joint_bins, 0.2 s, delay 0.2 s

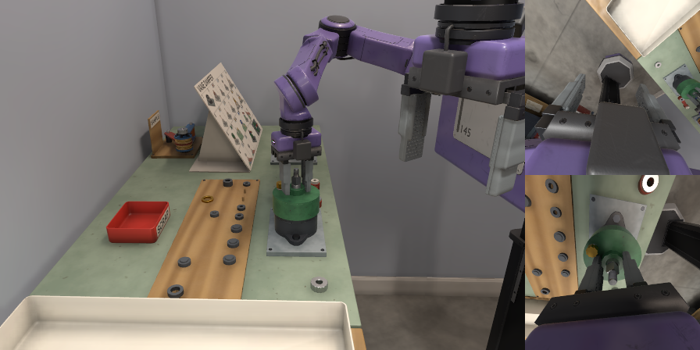R joints 109 47 68 116 -53 -93 -5, 442 -153 109, 0 0 -100, -99 -14 0, 37. L joints 152 67 60 118 73 134 -159, 374 282 333, 0 0 -100, 38 -92 0, 94. Torso joints 776. Base. Camera 616 648 500, -11 -91 -41, -99 14 -3

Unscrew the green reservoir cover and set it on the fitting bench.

116 130 141 128 126 118 49 75 128 128 128 128 128 128 129 255 129 128 128 128
